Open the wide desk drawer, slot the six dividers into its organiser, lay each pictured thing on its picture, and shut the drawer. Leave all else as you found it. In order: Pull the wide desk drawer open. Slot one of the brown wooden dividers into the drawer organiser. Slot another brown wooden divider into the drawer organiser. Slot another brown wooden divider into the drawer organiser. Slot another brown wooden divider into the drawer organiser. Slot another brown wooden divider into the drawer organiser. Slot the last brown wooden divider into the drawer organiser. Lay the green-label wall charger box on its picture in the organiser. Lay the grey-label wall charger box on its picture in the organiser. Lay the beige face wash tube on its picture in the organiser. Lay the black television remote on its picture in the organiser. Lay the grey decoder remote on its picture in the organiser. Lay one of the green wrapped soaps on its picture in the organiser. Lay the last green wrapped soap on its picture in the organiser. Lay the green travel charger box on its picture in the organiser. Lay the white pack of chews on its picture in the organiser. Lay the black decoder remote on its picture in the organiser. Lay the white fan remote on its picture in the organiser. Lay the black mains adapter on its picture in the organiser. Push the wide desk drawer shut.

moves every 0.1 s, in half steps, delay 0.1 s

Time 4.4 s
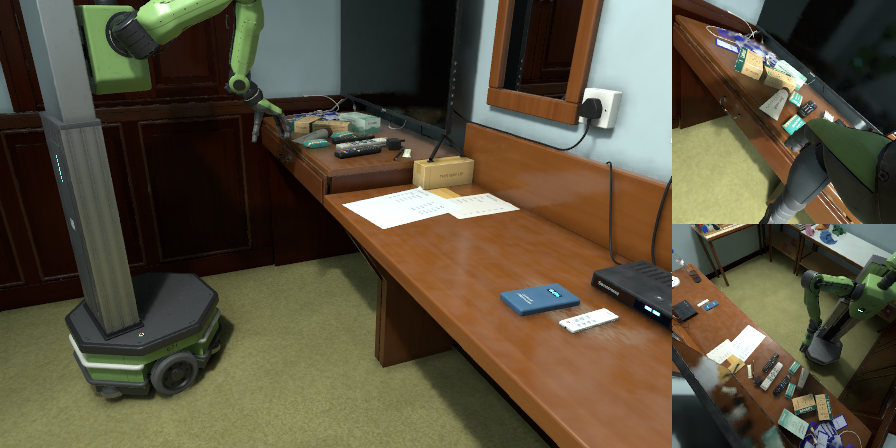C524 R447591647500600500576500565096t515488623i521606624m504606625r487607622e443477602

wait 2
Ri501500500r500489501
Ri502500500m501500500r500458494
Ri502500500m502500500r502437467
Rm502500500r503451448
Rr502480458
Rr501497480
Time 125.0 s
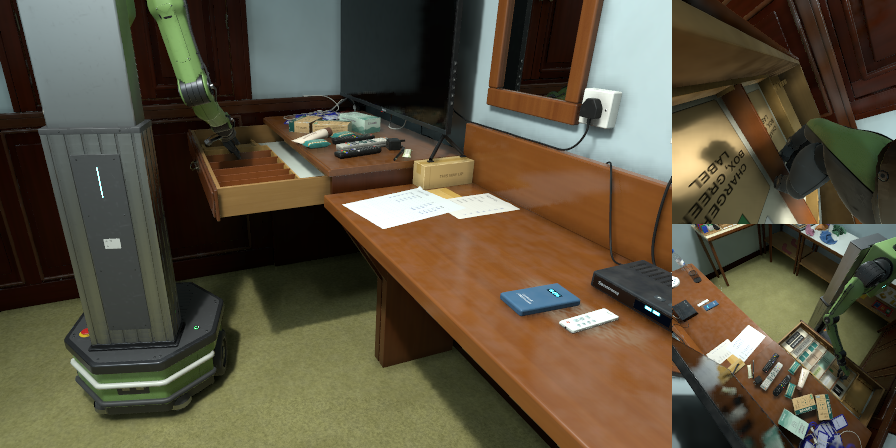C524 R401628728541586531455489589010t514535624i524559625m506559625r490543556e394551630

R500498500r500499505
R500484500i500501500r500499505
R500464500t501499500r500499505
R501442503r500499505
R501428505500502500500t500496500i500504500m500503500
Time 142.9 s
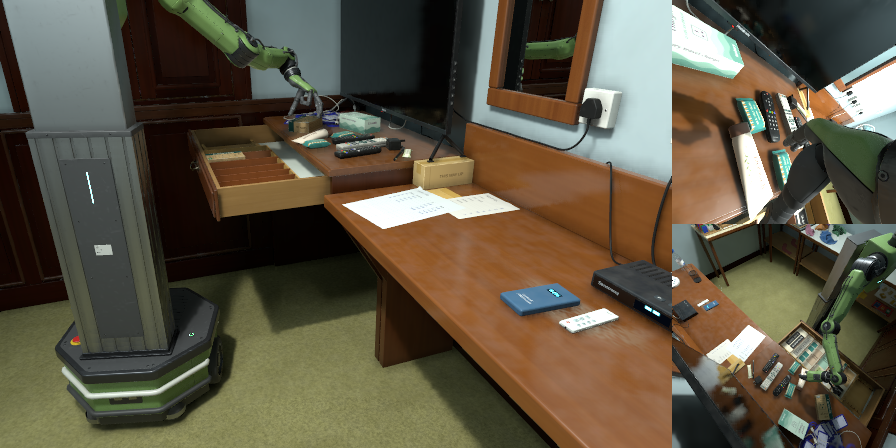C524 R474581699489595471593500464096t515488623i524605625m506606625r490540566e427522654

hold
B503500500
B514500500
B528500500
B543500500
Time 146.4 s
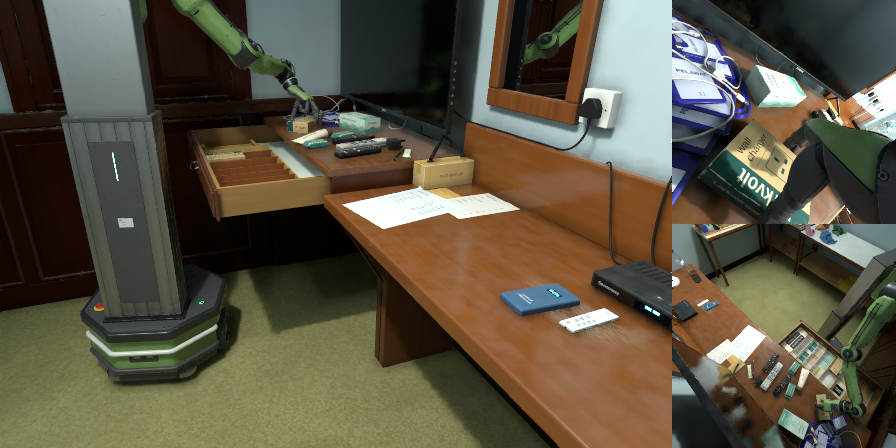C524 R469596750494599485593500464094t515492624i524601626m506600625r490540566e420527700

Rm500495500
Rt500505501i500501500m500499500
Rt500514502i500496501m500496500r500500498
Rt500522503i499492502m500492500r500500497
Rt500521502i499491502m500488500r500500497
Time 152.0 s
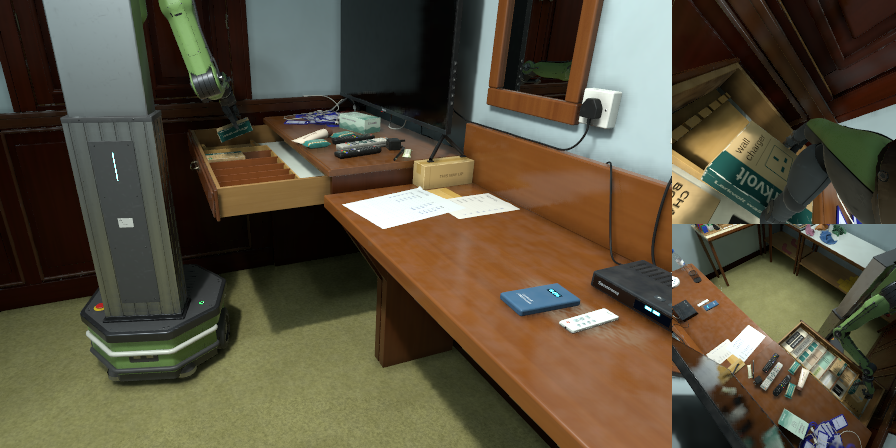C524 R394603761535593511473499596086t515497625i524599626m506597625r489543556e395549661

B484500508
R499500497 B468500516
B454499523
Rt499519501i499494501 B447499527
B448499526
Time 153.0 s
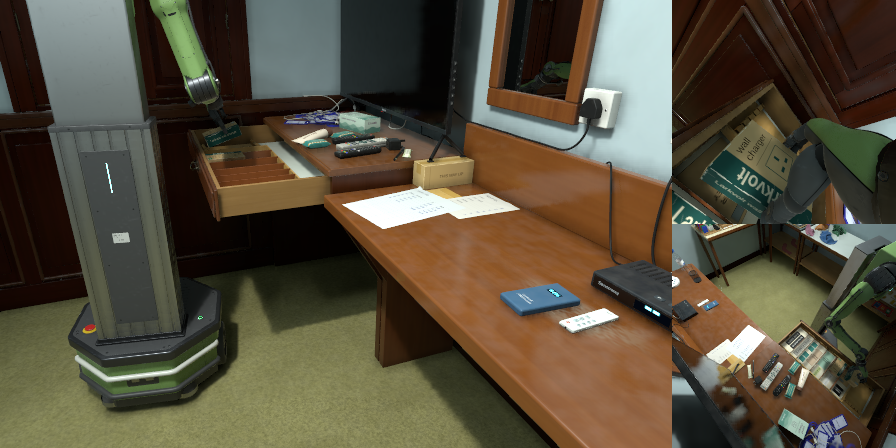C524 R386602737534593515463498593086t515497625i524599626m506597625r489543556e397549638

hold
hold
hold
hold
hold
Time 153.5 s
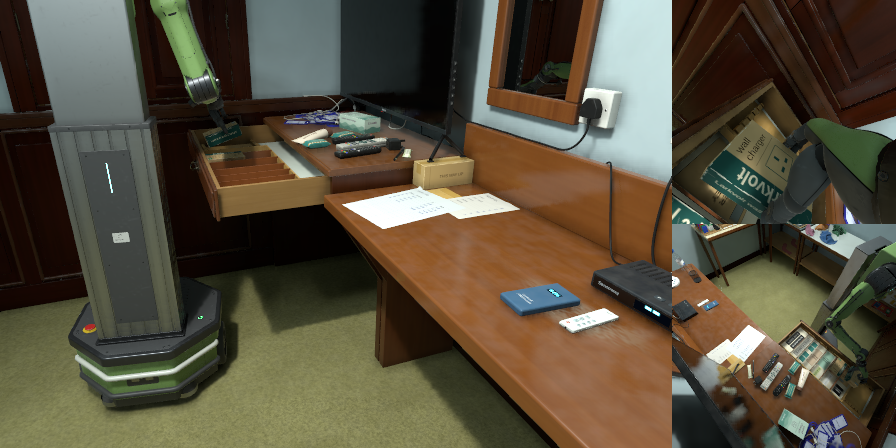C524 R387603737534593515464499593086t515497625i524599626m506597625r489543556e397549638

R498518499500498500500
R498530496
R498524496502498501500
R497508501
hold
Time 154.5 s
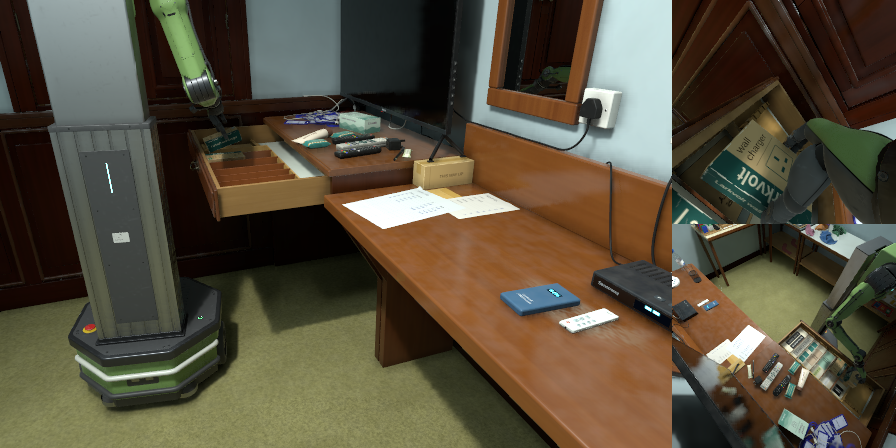C524 R386609737533593516462498593086t515497625i524599626m506597625r489543556e396549638

R500528500
R498528499
R498530499501500503500
R498530499
R498530499
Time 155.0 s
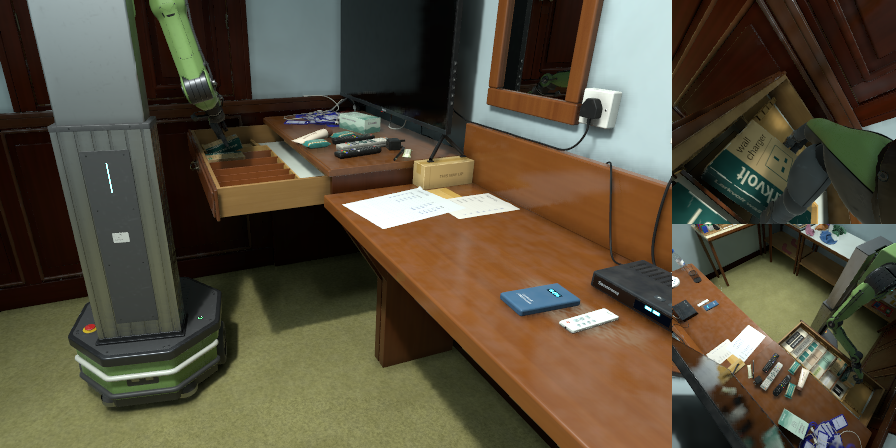C524 R386617737532593515463498593086t515497624i523598626m506597625r489543556e394550639

R498528499499500502500
R498524499
R500514500
R500506500
hold
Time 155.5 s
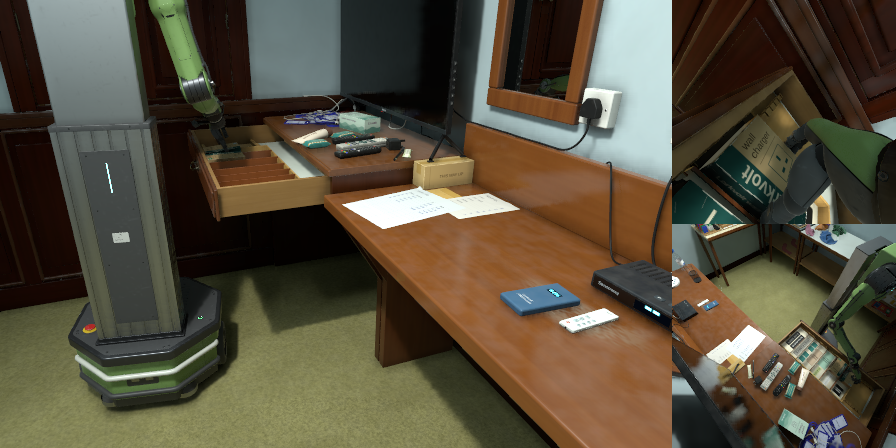C524 R386623737532594515463498593086t515496624i523598626m506597626r489543556e392550641

hold
hold
hold
R503500499
R504500500
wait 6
Rt499519502i501495501m499487500
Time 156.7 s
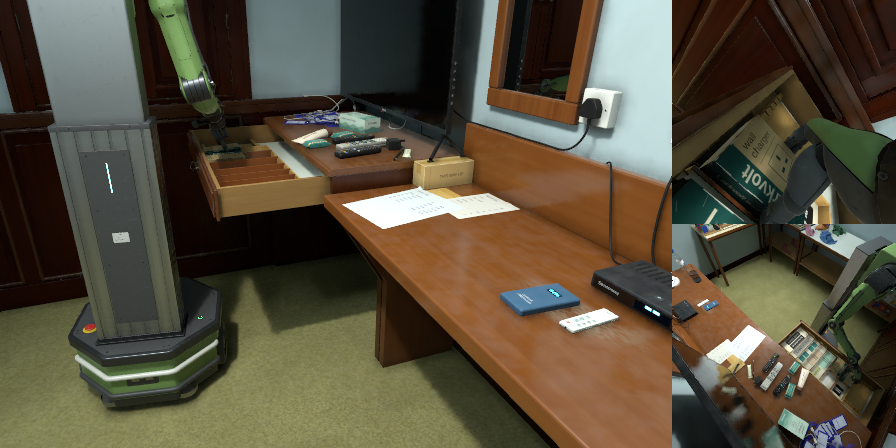C524 R386623737532594515463498593086t516496624i523598626m507597626r489543556e392550641

Rt499512502i500497501m499492500
Rt500503500i500499500m500498500
Rt500499500i500501500m500501500
Rt500498500i500502500m500502500
Rt500497500i500503499m500503500
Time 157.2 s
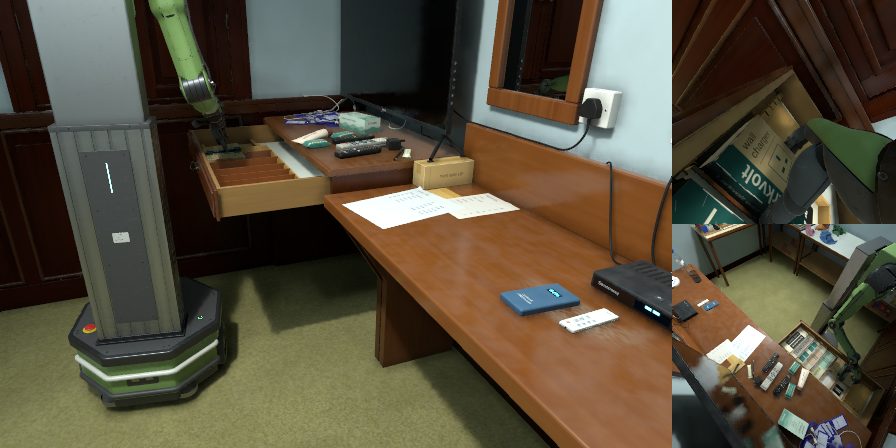C524 R386623737532594515463498593091t515494624i523600626m506598626r489543556e392550641

Rm500503500
hold
Ri500504499
R500492500
R500466500501500498500
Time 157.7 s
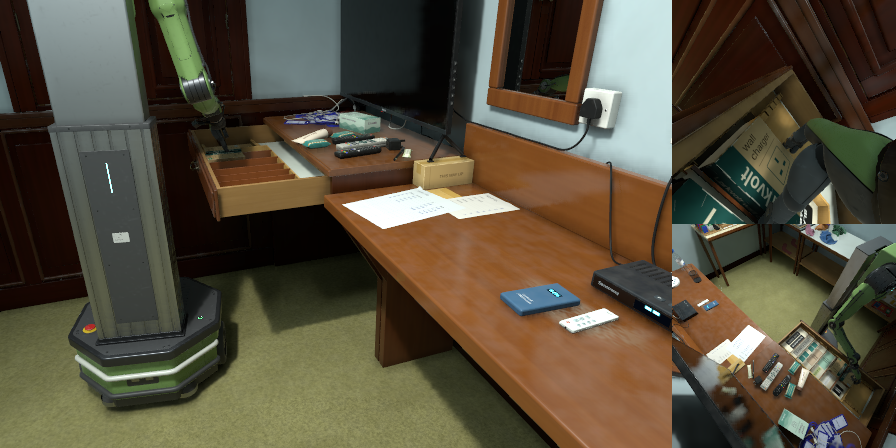C524 R386623737532594515463498593095t515491624i523601626m506601626r489543556e392550641

R503440502498504499500t500502501i501501500m500501500r501497510
R518432506493514500500t500508502i500498501m500498500r501497509
R536440510487524502500t500505500i500496500m500497499r500498508
R555458513484536504500m500497499r500500503
R564474514481546505500i500494499m500496499
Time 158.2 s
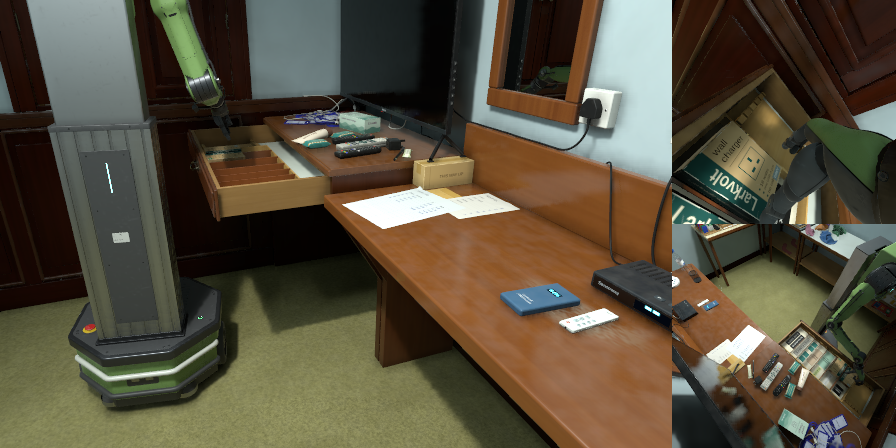C524 R393608738532595503478505597087t515496624i523597627m506599625r490540566e399548643

R568476514481550505500m500495500
R567472512485552503500t500505499i501496498m500494500
R567468509487550502500t499501499m500495500
R565464508488552500500t499503500i500495500m500495500
R564466505491552499500t500504500i500496500m500496500
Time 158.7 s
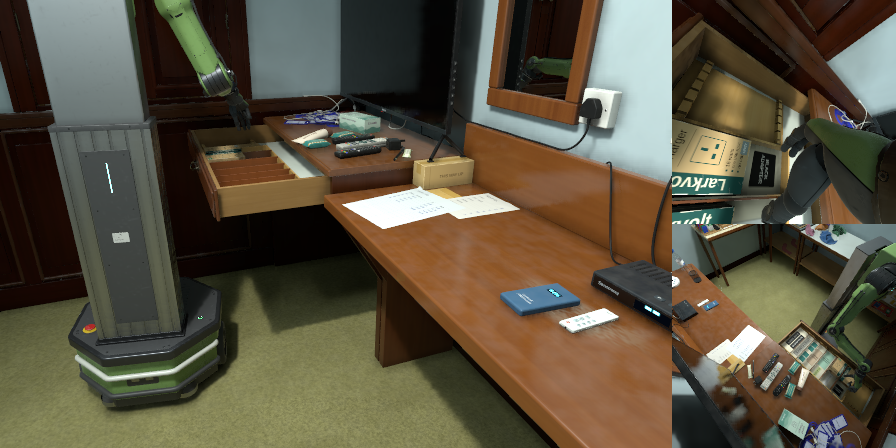C524 R408602740525594479519517597077t515500625i524592625m506592625r490540566e404545653

R562468504492552498500i500495500m500495500
R562472504495552497500t500504500
R561474503497554498500t500504500i500497500m500496500
R560476500498554496500t500504500
R558478499498554496500t500504500i500498500m500498500
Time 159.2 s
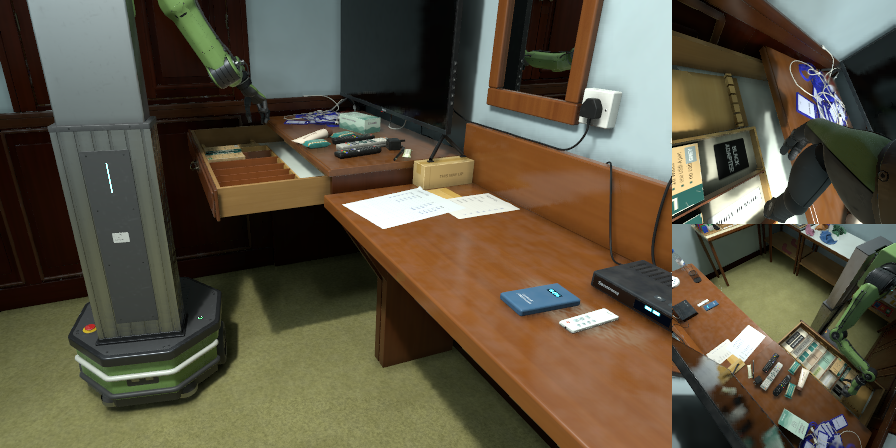C524 R424594741511593464565521573063t515507625i524585625m506585625r490540566e410539666

R559482498499552495500t500501500
R559486495499552495500t500505500i500496500m500497500r500500499
R557486494501554494500t500503500i500498500m500499500r500500499
R553488492501554494500t500505500i500497500m500497500
R553490489501552491500t500501500i500501500m500500501r500500501
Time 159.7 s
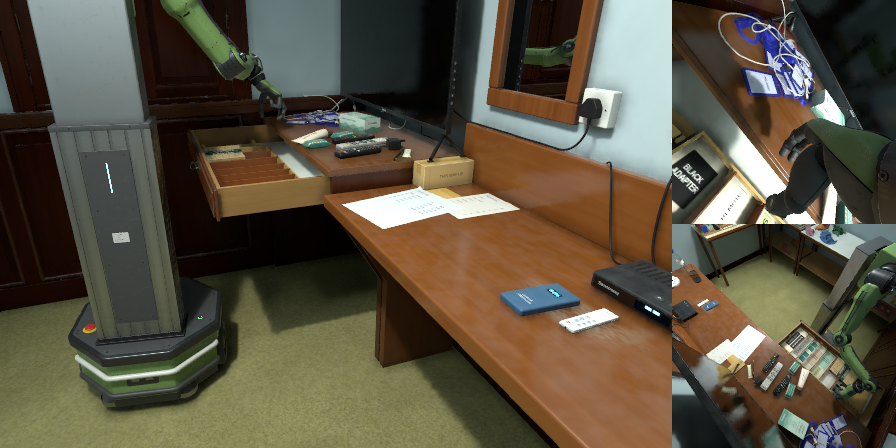C524 R437591740498592462591518538056t515511625i524582625m506583625r490540565e413534674

R552492486501552491500t500499500i500501500r500500501
R550494483501554491500i500501500m500501500
R547494479501554491500t500499500
R545492475500552488500
R541492473500552488500
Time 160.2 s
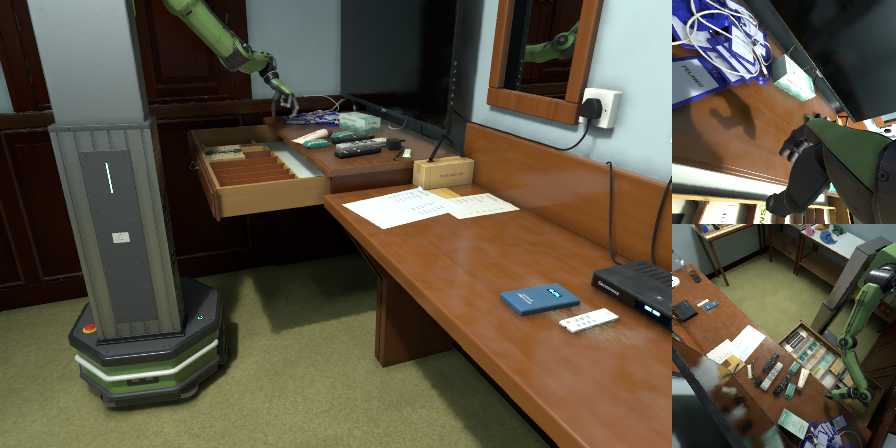C524 R450589737487593466599511491056t515511625i524582625m506583625r490540566e415528683

R538492471500552488500
R533492471498548487500
R524492475499538490500
R516494481498526492500
hold
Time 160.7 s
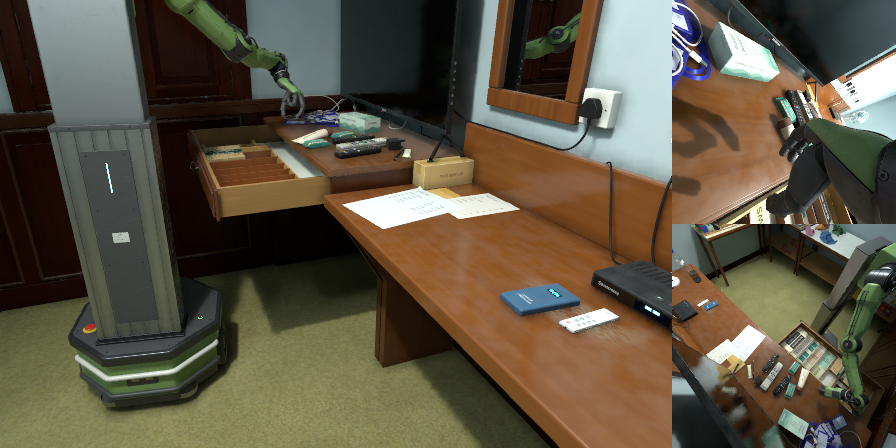C524 R458587731483594472588501452056t515511625i524582625m506583625r490540566e417521689

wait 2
R498500499500500500500
hold
B501500498
B506500487
B514500470
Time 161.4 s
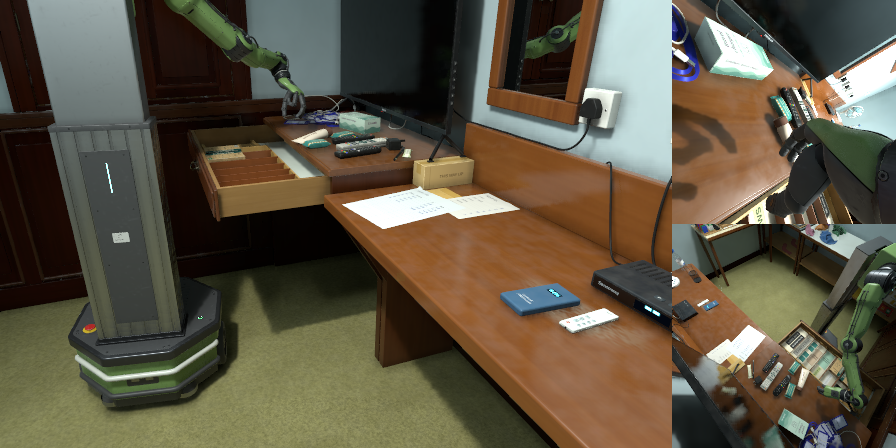C524 R459587730483595472586500449056t515511625i524582625m506583625r490540566e417521690

R504500500 B523499454
B528499446
R503502502 B531499443
B529499444
B526499449
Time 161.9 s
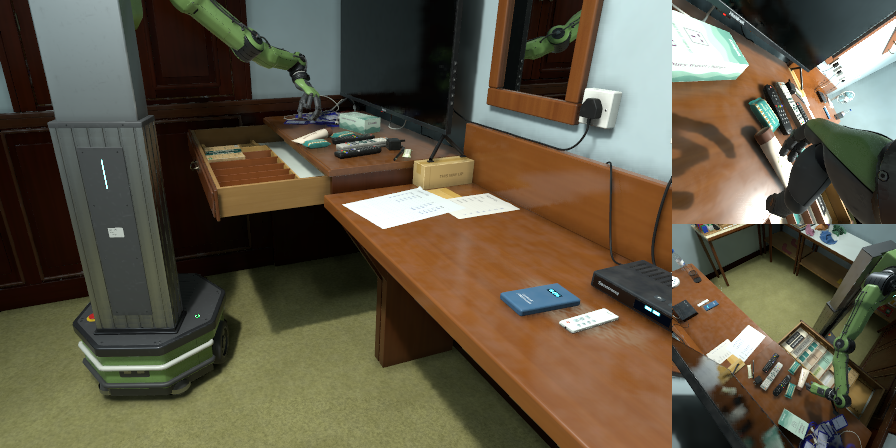C524 R476587717479595475576500434056t515511625i524582625m506583625r490540566e428520685

B519500461
R498498499 B511500479
hold
R495498501
R497498498
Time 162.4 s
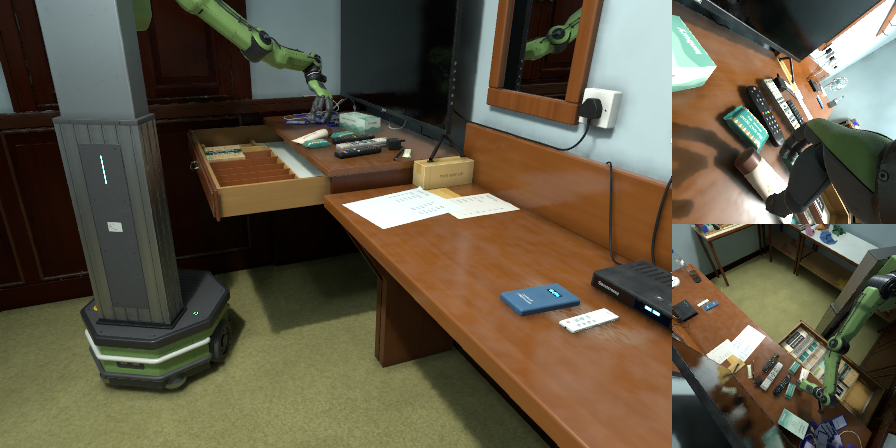C524 R486587709476594478567500426056t515511625i524582625m506583625r490540566e434520683

hold
hold
hold
hold
hold
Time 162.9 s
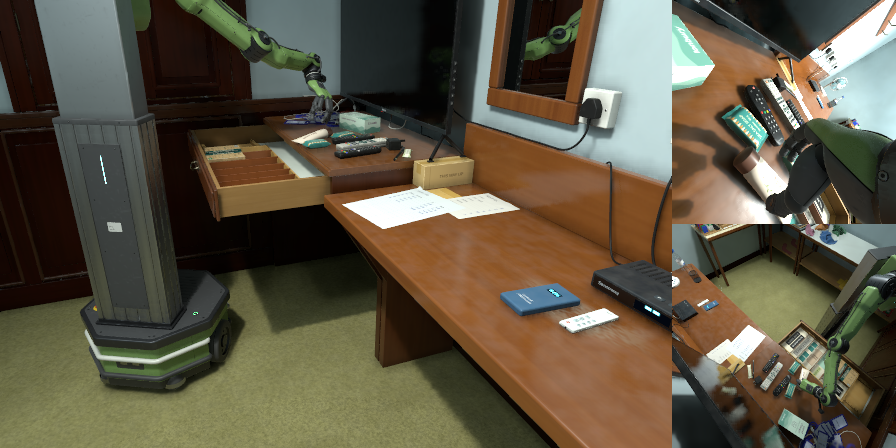C524 R486587708476595478567500426056t515511625i524582625m506583625r490540566e434521682

hold
hold
R502522492501502498500
R505544484503504495500
R502554485507502492500
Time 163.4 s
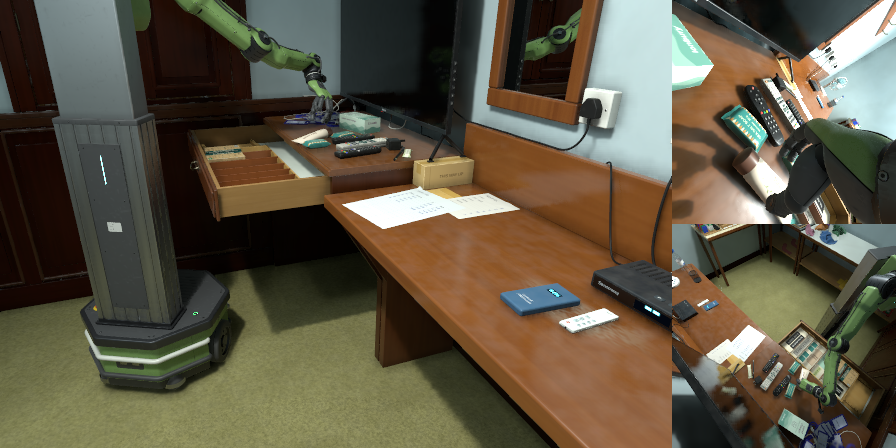C524 R487589707476595479567500426056t515511625i524582625m506583625r490540566e434521682

R501550491508502491500
R498546496509500489500
R497540498509500489500
R498524499
hold
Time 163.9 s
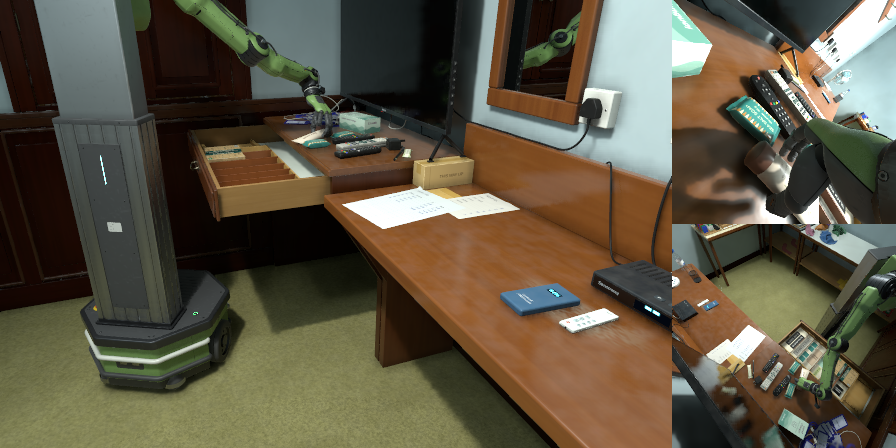C524 R487601705484598485566500425056t515511625i524582625m506583625r490540566e432524680

hold
Rt500504500i500496500m500496500
Rt500505500i500495500m500495500
Ri500495500m500495500
Rt500504500i500495500m500495500
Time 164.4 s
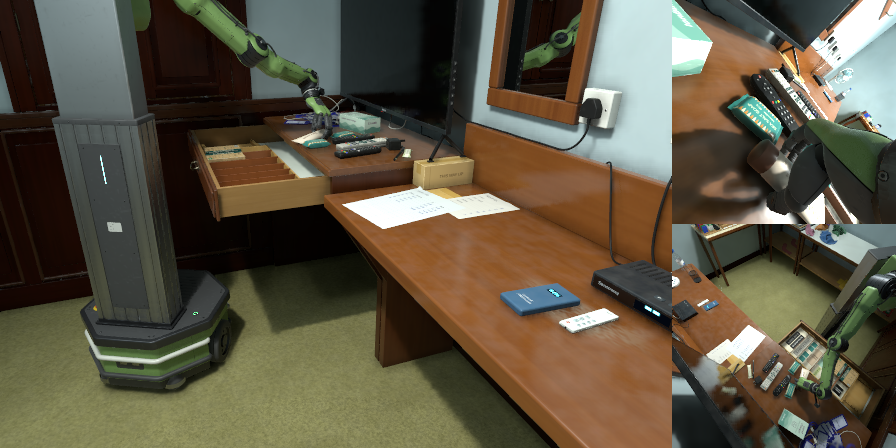C524 R487602705484598486566500425049t515515625i524578625m506579625r490540566e432525680

Rt500504500i500495500m500495500
Rt500504500i500495500m500495500
Rt499500500i500495500m500501500
Rt500499500i500495500m500501500
Rt500502500i500499500m500498500
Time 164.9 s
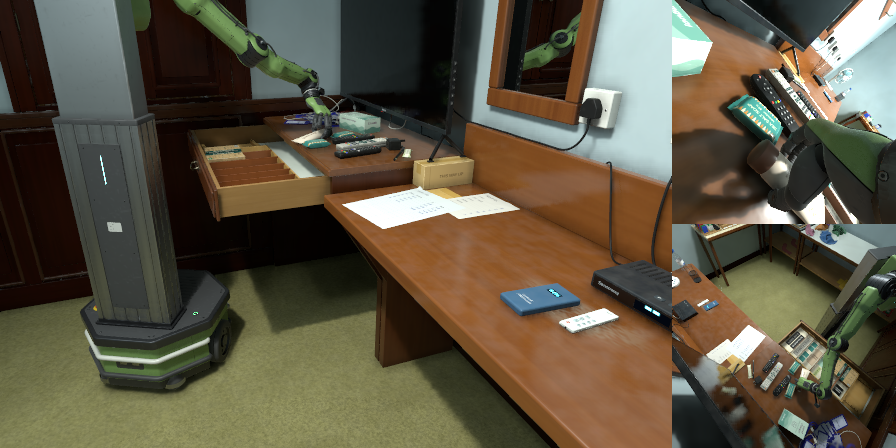C524 R487602705484598486566500425042t515517625i524572625m506575626r490540566e432525680

Rt501511498i500498499m500494498r500500498
Rt501516497i499496499m500493498r500500497
Rt501512498r500500497
Rt500512498i499494499m500493498r500500497
Rt500514497i499493498m500492498r500500497
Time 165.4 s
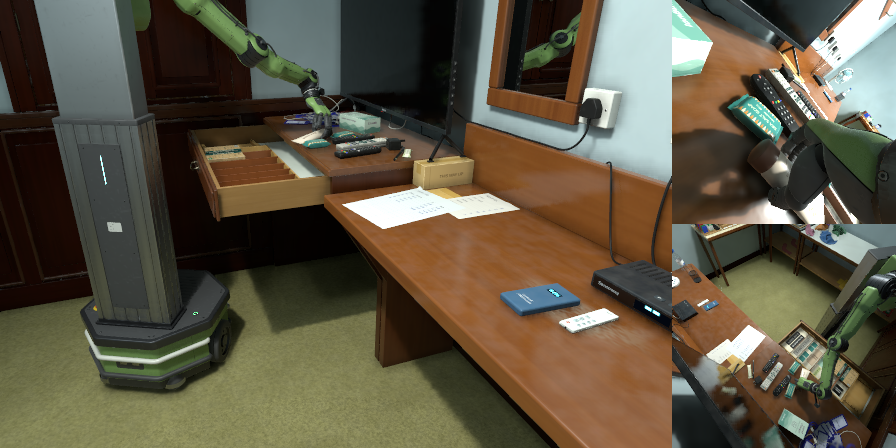C524 R487602705484598486566500425038t516520624i523571625m506574625r490540563e432525680

Rt500515497r500500497
Rt501516497i499492499m500491498r500500497
Rt501517497r500501497
Rr500501497
Rm500491497
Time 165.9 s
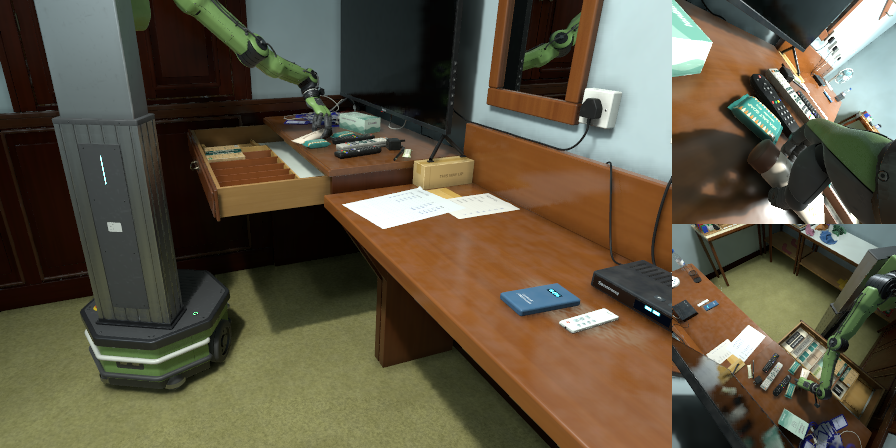C524 R487602705484598486566500425037t515520624i523571625m506574625r490541558e432525680

Rt501518496i500491498m499490497r500501498
hold
Rt501519496i499491498r500502499
Rm500490497
Rt501520496
hold
R499490502497500501500t501521495i499490498m500489497
R499474502495500504500
R502456501490500508500
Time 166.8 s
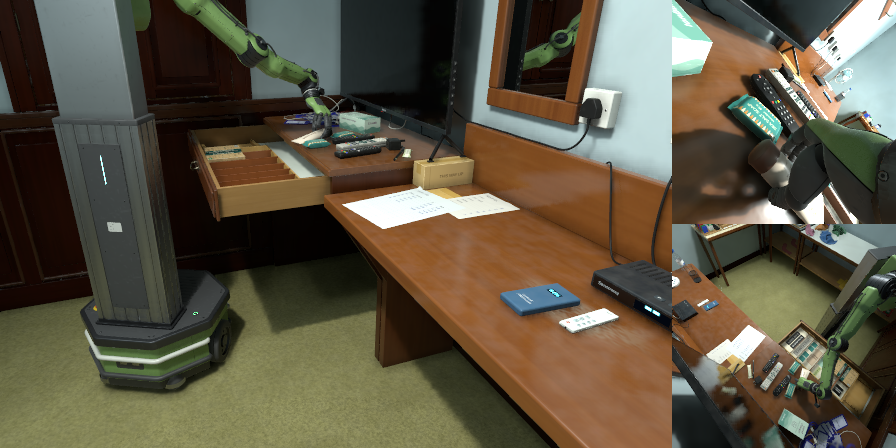C524 R487601705484598486566500425037t515520624i524570625m506573625r490543556e432524680

R502440501489500510500t501522495
R501438503489500510500
R499448502490500508500
R500466500494500506500
R501484498
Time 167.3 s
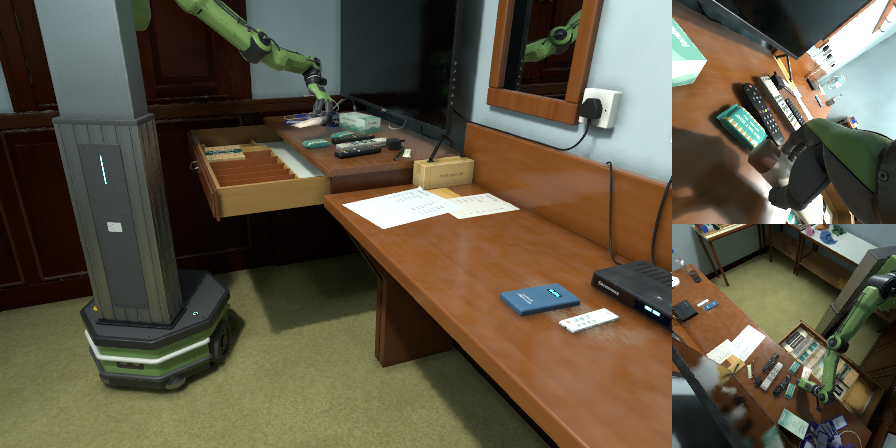C524 R487588705477595477566498425037t515520624i524570625m507574625r490543556e435521681

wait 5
R497500501
hold
hold
R498498499
hold
B499500500
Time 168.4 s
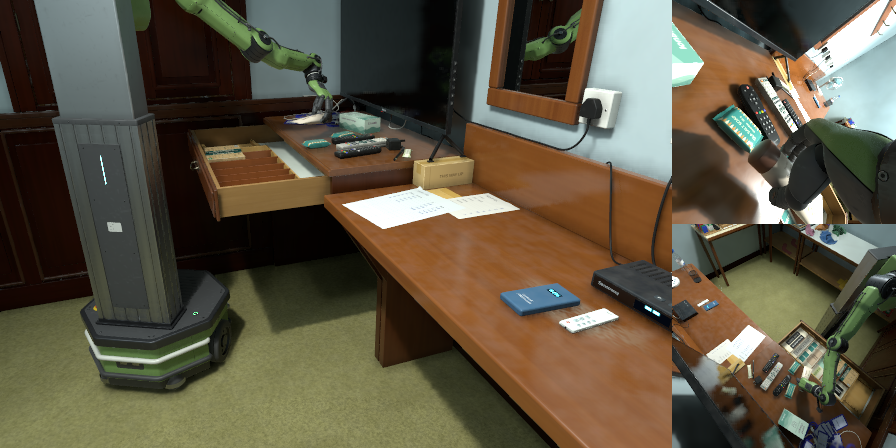C524 R487587705476594477566498425037t515520624i524570625m507574625r490543556e435521681

B493500503
B481500509
B467499517
B455499523
B446499527
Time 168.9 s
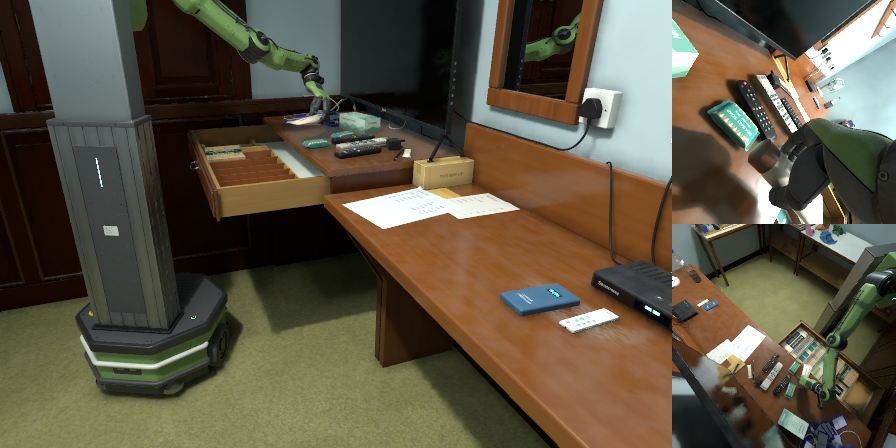C524 R484587701477594475568498427037t515520624i524570625m507573625r490543556e433521676

B439498529
B435498532
R499500502 B436498530
B439498528
B446499526
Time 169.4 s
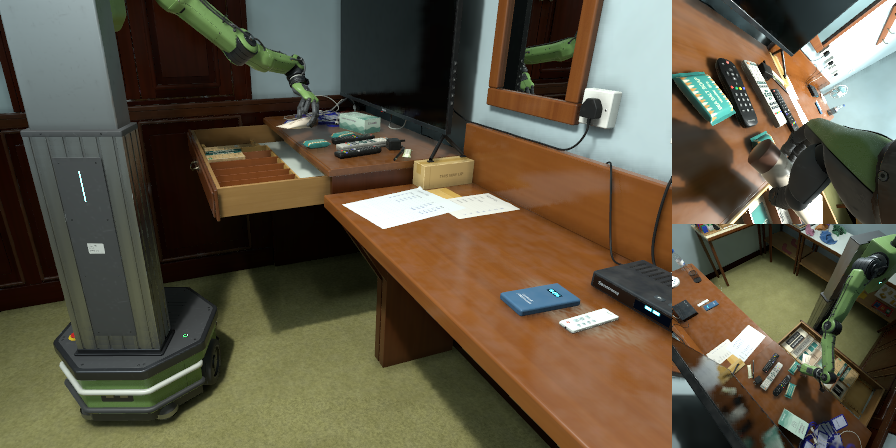C524 R474587684480594474576498435037t515520624i524570625m507574625r490543556e426521655

Rt502522495i499490497 B455499520
R501500503 B467499515
R501500503 B481500510
hold
hold
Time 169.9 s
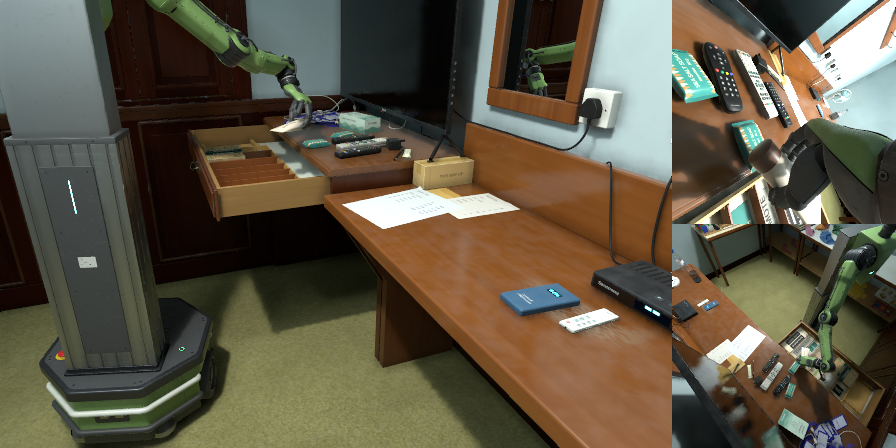C524 R469587674481594473579498439037t516520624i524570625m507573625r490543556e423521641

hold
hold
hold
hold
hold
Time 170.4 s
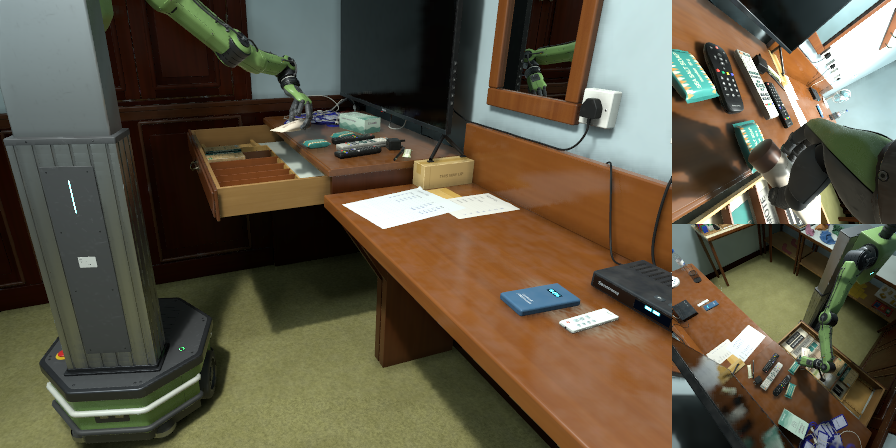C524 R469587675481594472579498439037t516520624i524570625m507573625r490543556e423521641

hold
R484510504504506493500
R463522508508512486500
R439536509512520479500
R427540506516526477500
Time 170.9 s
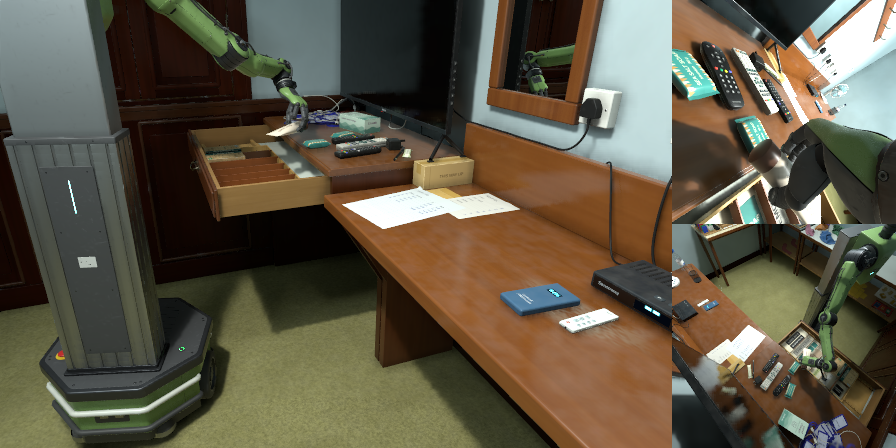C524 R465590676486596477575496435037t516520624i524570625m507573625r490543556e421523640

R418544501519528476500
R415542494519530476500
R412538488520532477500
R412534483519534479500
R415534478520534482500
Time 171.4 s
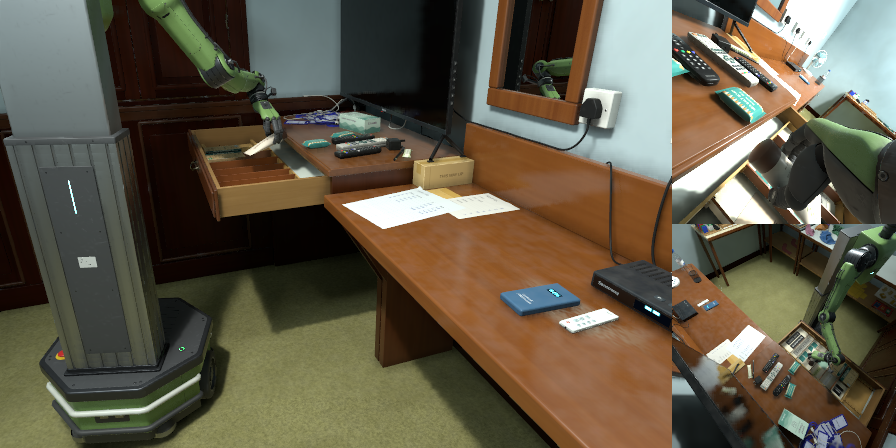C524 R444601675503600496554495416037t516520624i524570625m507573625r490543556e412535631

R424534476516532484500
R446538482511522493500
R470540492505512499500
R489528498
hold
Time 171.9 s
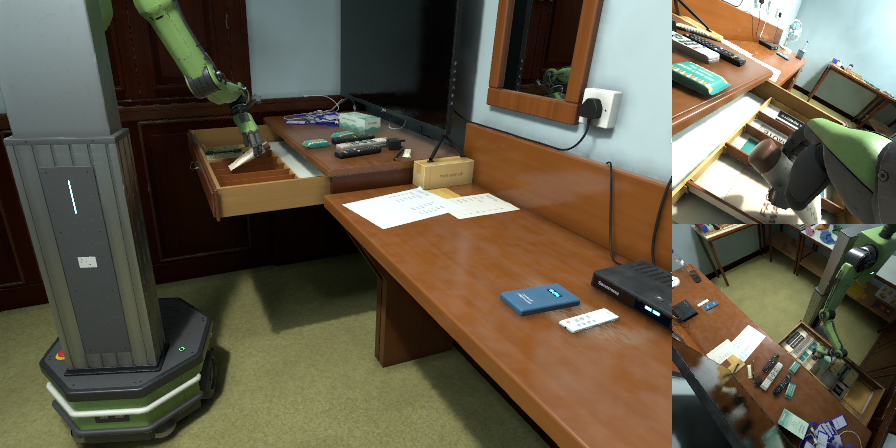C524 R430611671512599505536500407037t516520624i524570625m507573625r490543556e403542623

hold
hold
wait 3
R501500503
hold
hold
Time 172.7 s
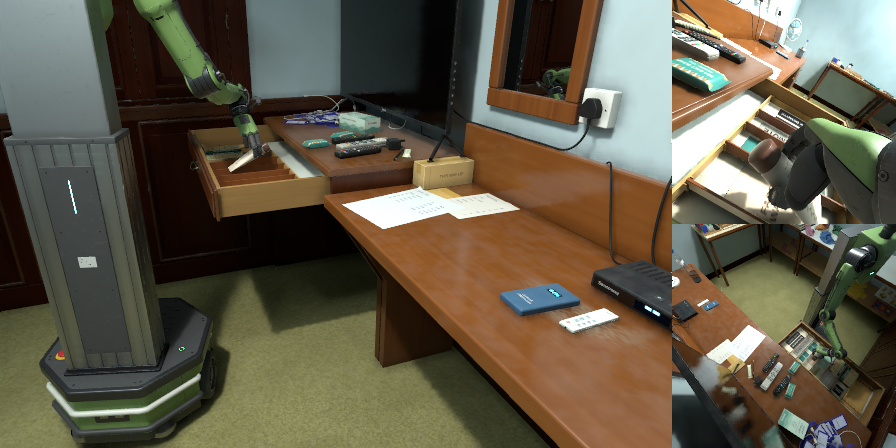C524 R430611671512599505536500407037t516520624i524570625m507573625r490543556e403542624

hold
R500510500499502502500
R500522500498502503500
R500526500
R500524500498500503500
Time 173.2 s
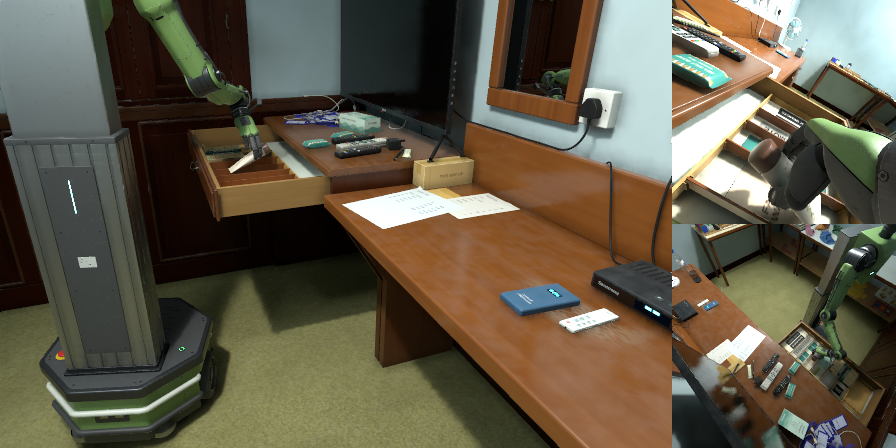C524 R430613671511599504535500406037t516520624i524570625m507573625r490543556e402542626

R500524500500500504500
R498524499500500504500
R498522499
R499518502498500503500
R500518500498500503500
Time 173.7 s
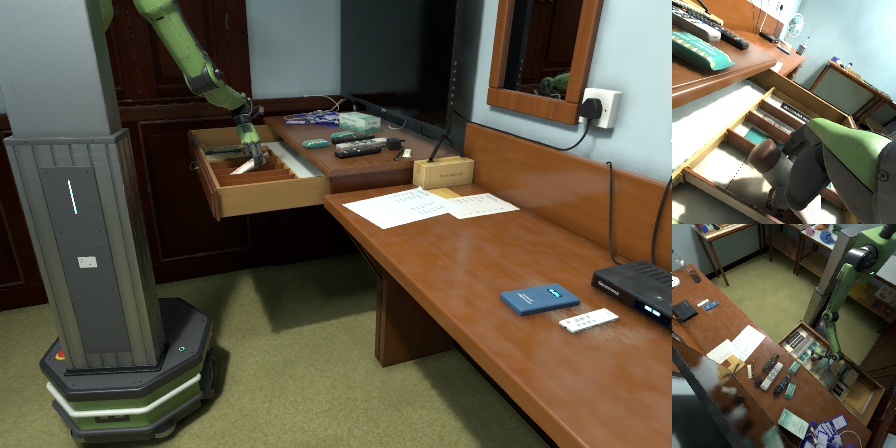C524 R430620671508600503535500406037t516520624i524570625m507573625r490543556e401541629

R500516500
hold
R500502500
R500500500500500500500
hold
Rt503522495m499488496
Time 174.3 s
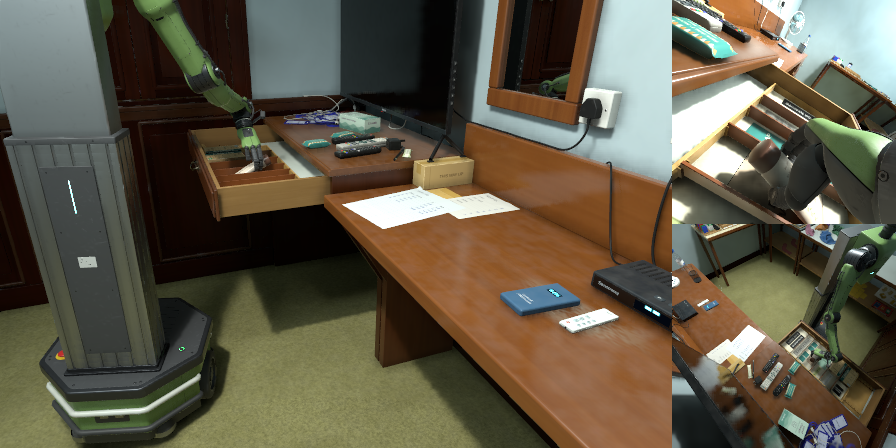C524 R430623671506600502535500406037t516520624i524570625m507573625r490543556e400540632

Rt502516497i499493499m499491498
Rt500506499i500498499m500497499
Rt499499500i500501500m501501500
Rt499498500i500502500m501502500
Rt499497500i500503500m500503500
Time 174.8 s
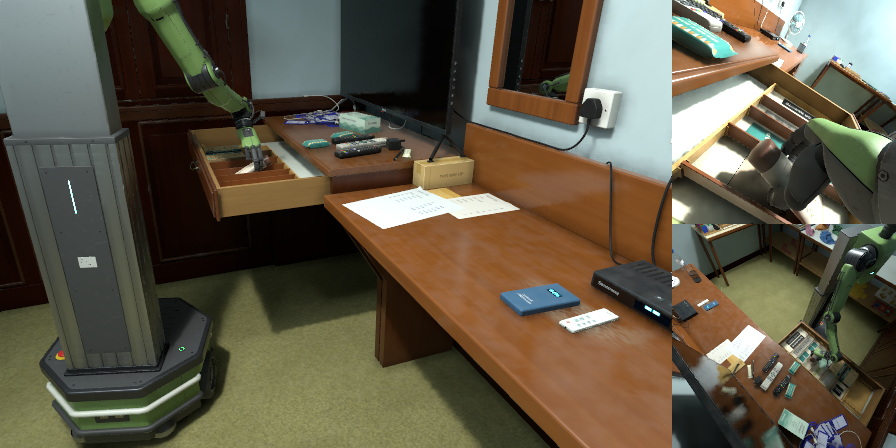C524 R430623671506600502535500406039t516518624i524571625m507574626r490543556e400540632

Rt500497500i500504500m500504500
Rt500497500i500505500r500498504
Rt500498500r500497506
Rt499500500r500498507
Ri500501500r500499506
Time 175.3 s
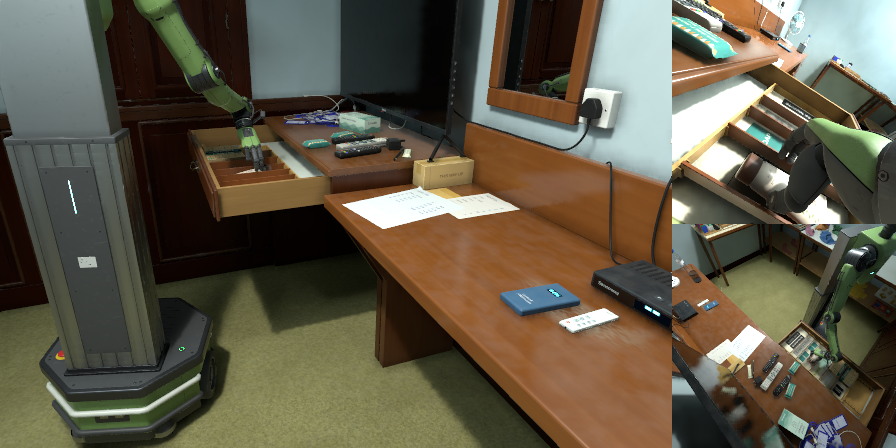C524 R430623671506600502535500406049t516514625i524577625m507579626r490541559e400540632

R499498502
R499484502501500498500m499500500r500500502
R499466502500498496500r500500501
R503446499501498494500r500500501
R510434503501494494500t500499500i500501501m500501500
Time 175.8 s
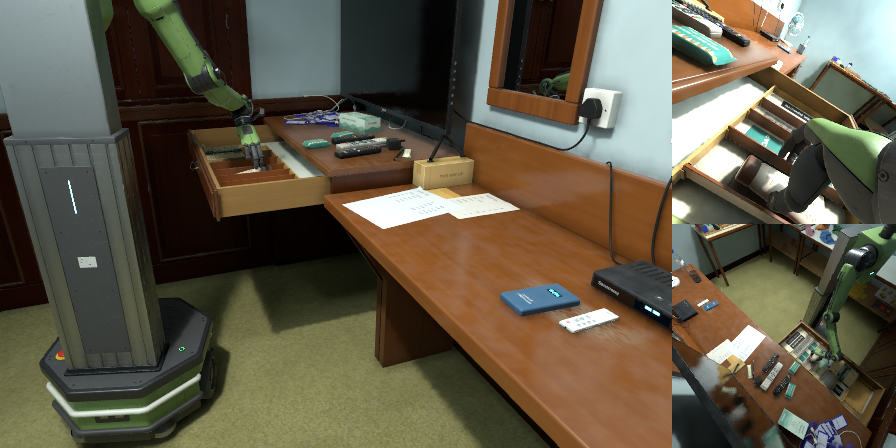C524 R430618671508600503536499407049t515515625i524578625m506579626r490540565e402541628

R537434517497482501500
R565438531493470508500i500501500
R584444538490462513500
R591448535486458515500t500499500i500501500m500501500
R591444530486458515500
